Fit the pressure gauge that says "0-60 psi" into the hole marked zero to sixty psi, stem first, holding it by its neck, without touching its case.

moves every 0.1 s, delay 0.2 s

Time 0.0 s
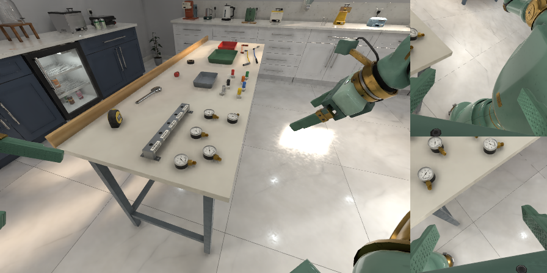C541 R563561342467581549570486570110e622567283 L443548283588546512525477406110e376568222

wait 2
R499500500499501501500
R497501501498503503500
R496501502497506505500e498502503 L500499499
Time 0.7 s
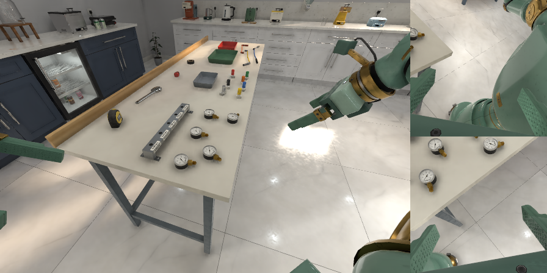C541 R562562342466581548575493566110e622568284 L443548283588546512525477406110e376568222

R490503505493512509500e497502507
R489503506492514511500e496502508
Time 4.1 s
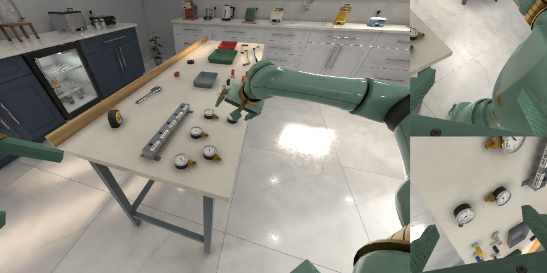C541 R525585383480579559412460524110e600543318 L443548282588546512525477406110e376568222

R509500507499513507500e501494499
R507500505500510506500e501495499
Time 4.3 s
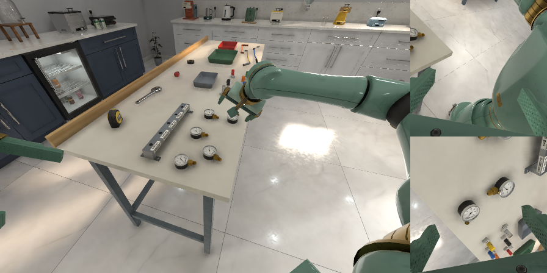C541 R527585385483578561418454536110e600541318 L443548283588546512525477406110e376568222

R505500504500508505500e500496500
R504500503500506503500e500498500
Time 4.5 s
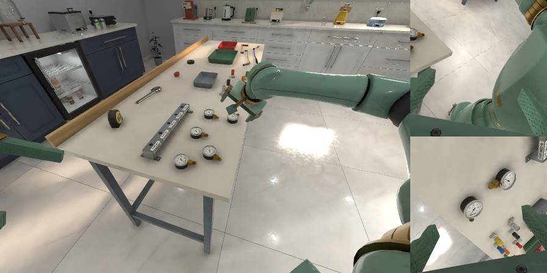C541 R529585387484577562425450543110e601540318 L443548283588546512525477406110e376567222

hold
R501499500500501501500
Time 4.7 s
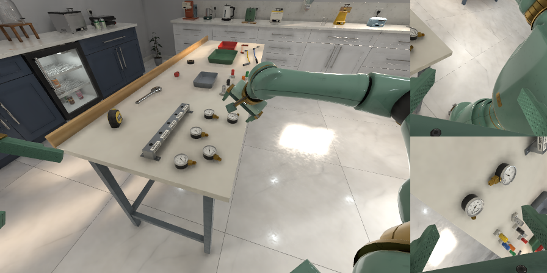C541 R530585388485577562428449546110e601539318 L443548282588546512525477406110e376568222

hold
hold
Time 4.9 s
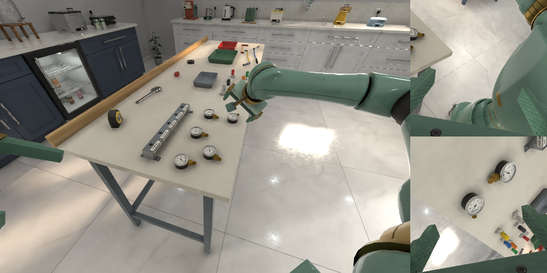C541 R530585388485577563429448547110e601539318 L443548283588546512525477406110e376568222

hold
L500501499
L500503500
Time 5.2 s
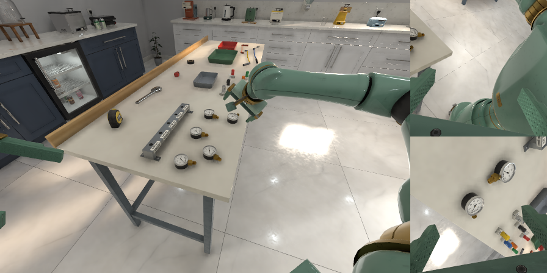C541 R530585388485577562429448547110e601539318 L443548283588546512525477406110e376568222

R500499499e501504501 L500505500e497503500
Re501507501 L500507500e496506500
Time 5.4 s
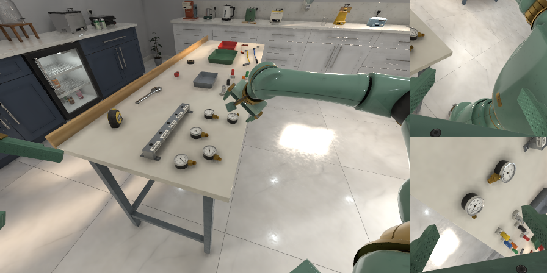C541 R530585388485577562429448547110e601539318 L443549283588546512525477406110e376568222

R501499500e501508501 L500509500e497509501
Re501508501 L500511499e497510501
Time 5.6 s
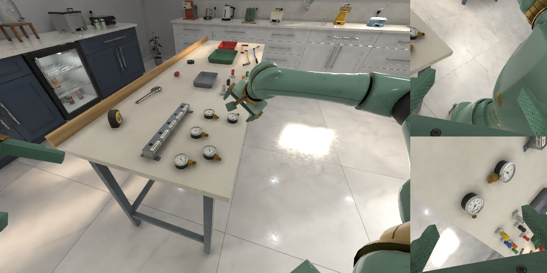C541 R530584387485577562428448547110e601539317 L443549282588546512525477406110e375567221

R500498499501500500500e500511502 L500513499e496513501
Re500512503 L500515500e496515502
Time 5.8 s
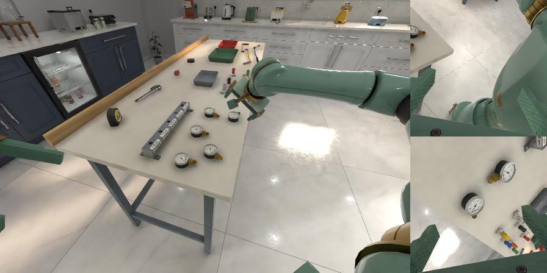C541 R531581386485577562429448547110e602539316 L444549281588546512525477406110e375568220

Re500513503 L500516500e496517502
Re500515503 L500517500e496518503
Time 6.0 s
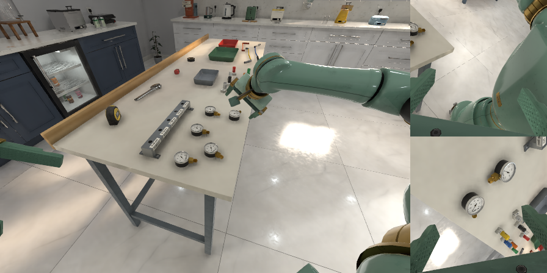C541 R531577385485576563428448546110e603538316 L444548280588546512525477406110e375568219

Re500515504 L500518499e495519503
Re499516505 L500520499e495521503
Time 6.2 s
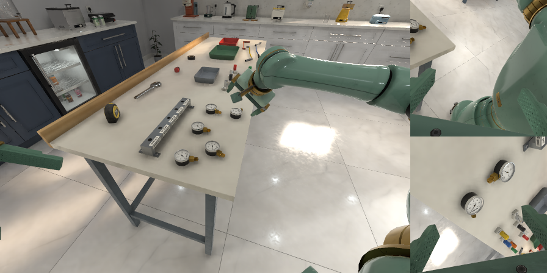C541 R532573383485576563428448546110e604537314 L445548278588546512525477406110e375568218

Re499517505 L500521500e495522503
Re499517505 L500521500e495522503
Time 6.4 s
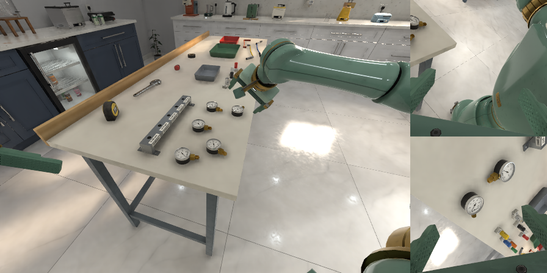C541 R534567380485576563429448546110e606535313 L446548275588546512525477406110e375566216

Re498516505 L501521499499500500500e495522503
Re498516506 L501521499e495522503
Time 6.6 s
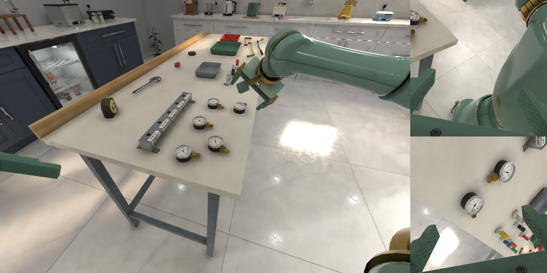C541 R534564378485576563429448546110e606535312 L447548274588546512525477406110e375568215

R500499500500500499500e497516506 L500521499e495522503
Re497517507 L500521499e495523503
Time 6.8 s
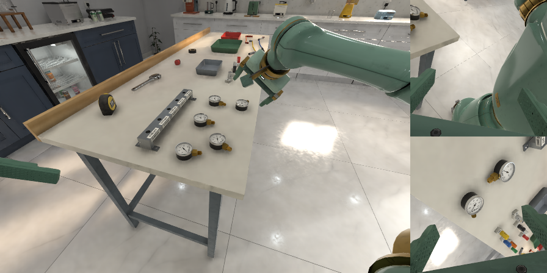C541 R536559376485576563429447546110e607534311 L449548272588546512525476406110e375568213

R500499500e497517507 L500520499e495522503
R501500500e497516506 L500519500e495522504
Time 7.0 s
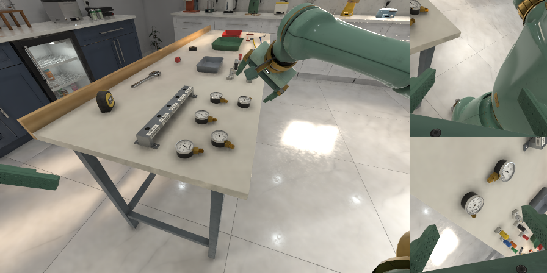C541 R537553373485576563428448546110e608532309 L450548268588546512525476406110e376567211

Re497515506 L500517500e495521505
Re496516507 L500516499e495520505
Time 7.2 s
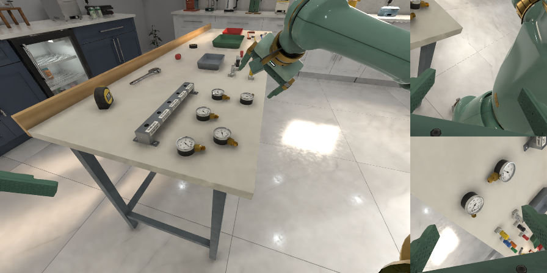C541 R538549371485576563428448546110e608532309 L451548267588546512525476406110e376568210

R500500500e496514507 L500515498e495518504
Re496511506 L501514499e496516503
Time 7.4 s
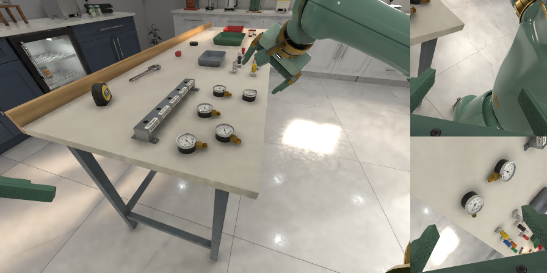C541 R540544369485576563428448546110e609530308 L452547264588546512525476406110e376567209

Re497509505 L501512499e497513502
Re497508504 L501510499e497511501
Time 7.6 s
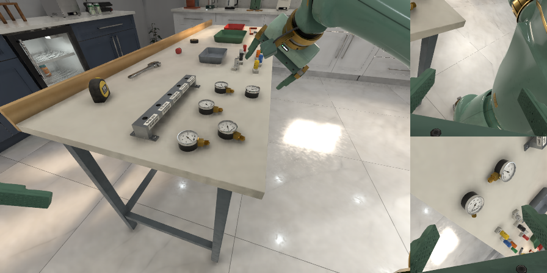C541 R541540367485576563428448546110e609529307 L453546262588546512525476406110e376567207

R500501499e498507504 L500508499e498509501
R500501500e498505503 L500505499e498507501
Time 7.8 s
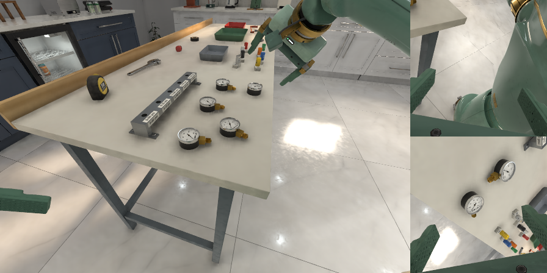C541 R541538365485576563428448546110e609528306 L454546260588546512525476406110e376566206

L501503498501500500500e499504500
Le499502499
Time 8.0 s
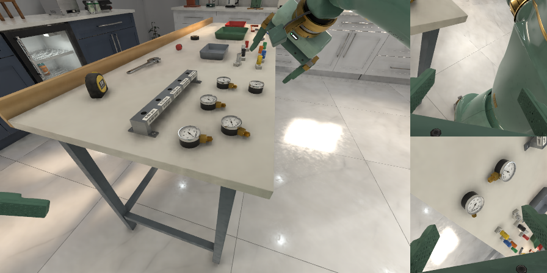C541 R542536364485576563428448546110e610527306 L455546259588546512525476406110e376566205

hold
hold
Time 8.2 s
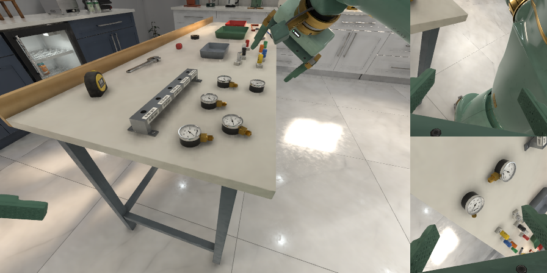C541 R542535364485576563428448546110e610527306 L455545259588546512525477406110e376566205

R502502511497500499460
R505505523493500499460
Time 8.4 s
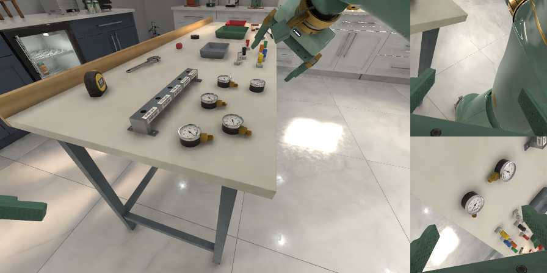C541 R542535364485576563428448546110e610527306 L455545259588546512525477406110e376566205

R507509529488500498460
R508511530485500497485
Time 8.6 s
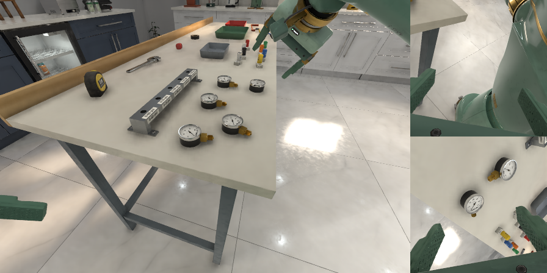C541 R543536369486580559428451549069e608526308 L455545259588546512525477406110e376566205

R507512527484500497500
R507513524484500497500
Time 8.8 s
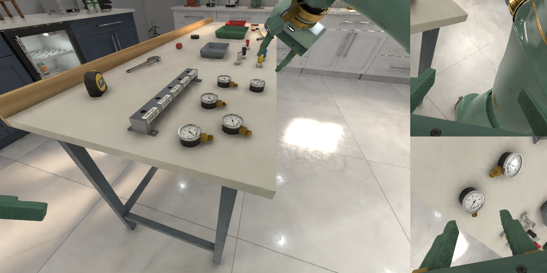C541 R545539376487586549427459554054e603525311 L455546259588546512525477406110e376566205

R506514521483500497500
R505514517483501497500
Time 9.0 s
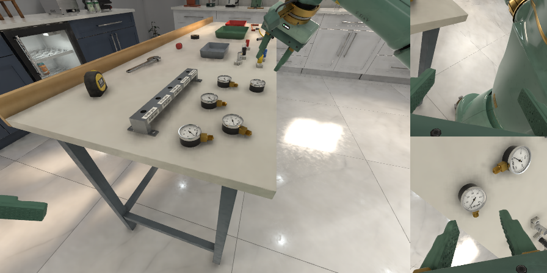C541 R546542381489592537426468559054e597523315 L455546259588546512525477406110e376566205

R505515514484501497500
R505516513484500497500
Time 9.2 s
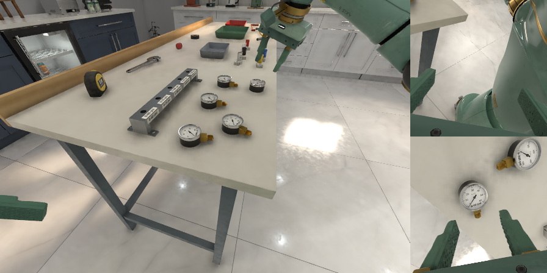C541 R547545385491597524425478563054e590522318 L455546259588546512525477406110e376566205

R505519512485500496500
R503521509486500497500
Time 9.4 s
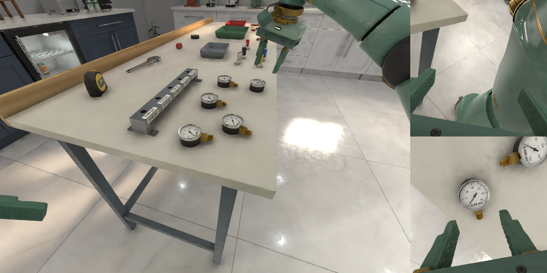C541 R548549388493599511425488565054e581521321 L455546259588546512525477406110e376566205

R502522505491500498500
R502520503496500498500
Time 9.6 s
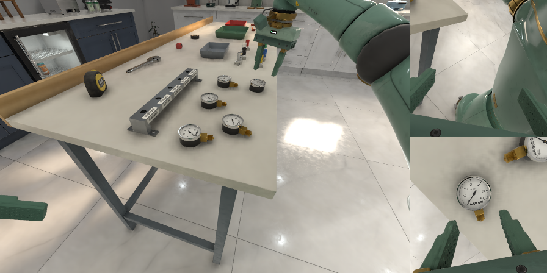C541 R549554390495600498425498566054e570521324 L455546259588546512525477406110e376565205

R502515502
R500509501
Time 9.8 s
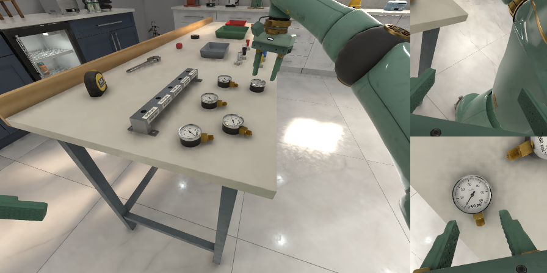C541 R549558391496600496425500566054e567523325 L455546259588546512525477406110e376566205

R501504500500500500500
hold
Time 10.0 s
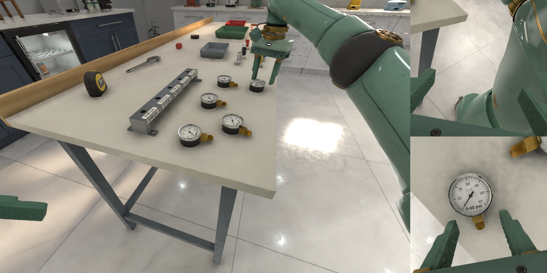C541 R549560391497600496425500566054e567524325 L455546259588546512525477406110e376566205

R500500499
hold
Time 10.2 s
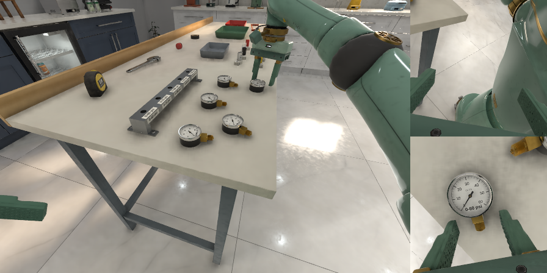C541 R549561391496600495425500566054e567524325 L455546259588546512525477406110e376566205

hold
hold
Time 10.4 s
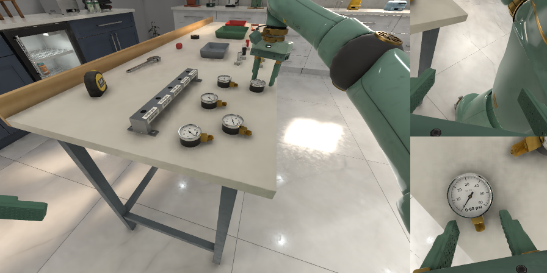C541 R549561391497600496425500566054e567524325 L455546259588546512525477406110e376566205

hold
R500498499
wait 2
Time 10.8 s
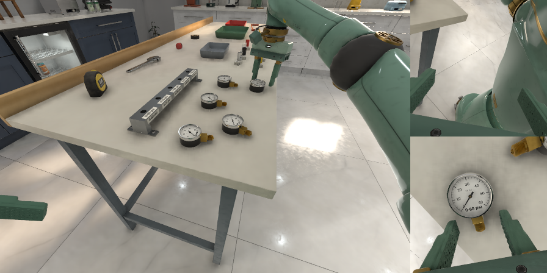C541 R549561391497600496425500566054e567524325 L455546259588546512525477406110e376566205

hold
R500500498500499500483
R499500498501499500471
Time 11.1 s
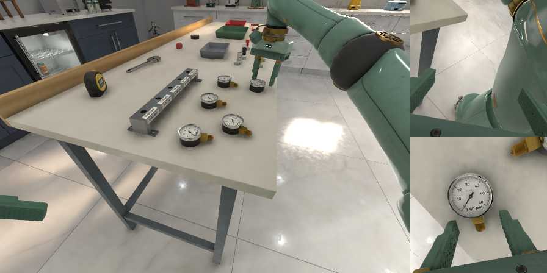C541 R549561391497600496425500566054e567524325 L455546259588546512525477406110e376566205

R500500498
hold
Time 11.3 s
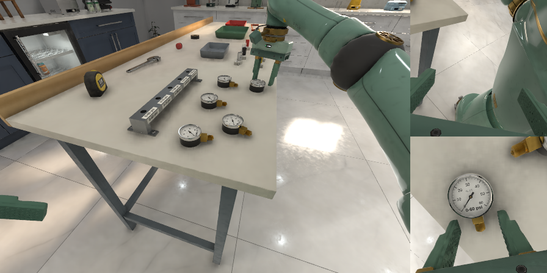C541 R549561391497600496424500565026e569524325 L455546259588546512525477406110e376566205

hold
R500499500500500500475
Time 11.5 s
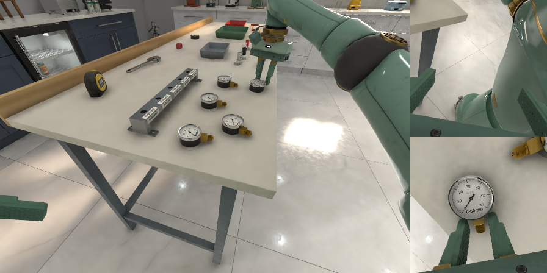C541 R549561391497600496424500565025e570524325 L455546259588546512525477406110e376566205

hold
hold
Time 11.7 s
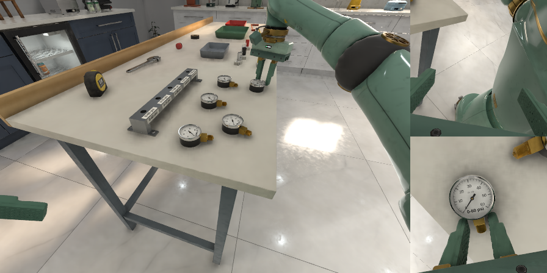C541 R549561391497600496424500565014e570524325 L455546259588546512525477406110e376566205

R500499499
hold
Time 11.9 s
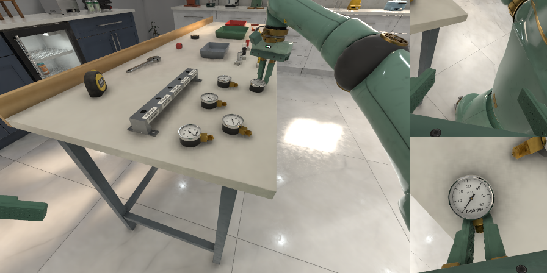C541 R549561391497600496424500565013e569524325 L455546259588546512525477406110e376566205

hold
R499491499
R496483497500500501500
R487475492502503505500
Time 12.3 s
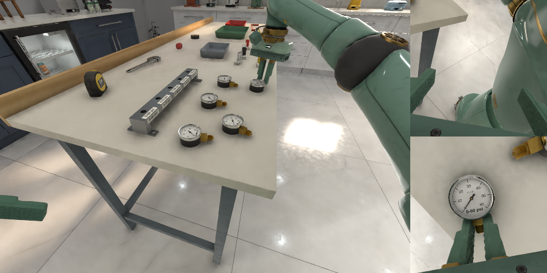C541 R549561391497600496424500565013e569524325 L455546259588546512525477406110e376566205

R478472487505507509500
R470472481508510515500
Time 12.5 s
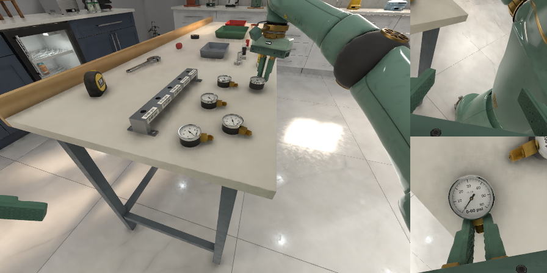C541 R547556390495600497425498566013e570521324 L455546259588546512525477406110e376566205

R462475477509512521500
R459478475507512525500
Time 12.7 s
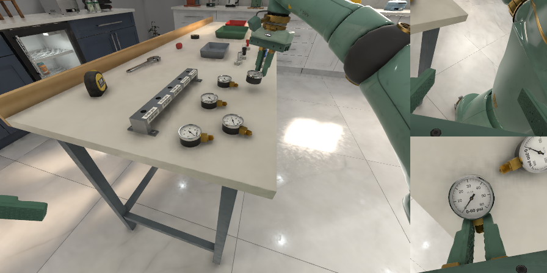C541 R542550387487599503429489570013e578521322 L455546259588546512525477406110e376566205

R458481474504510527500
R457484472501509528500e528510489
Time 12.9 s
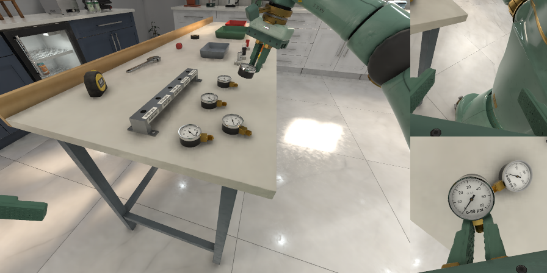C541 R533545382472595512439473575013e587522320 L455546259588546512525477406110e376566205

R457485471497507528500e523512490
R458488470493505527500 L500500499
